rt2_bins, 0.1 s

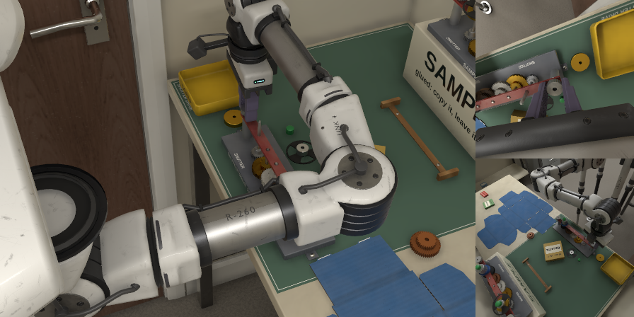R 615 313 83, 0 -1 -100, 12 99 -1, 24. Base. Camera 246 -487 908, 27 62 -74, 92 -39 1

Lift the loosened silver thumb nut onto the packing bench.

0 128 128 128 128 128 167 220 128 128 128
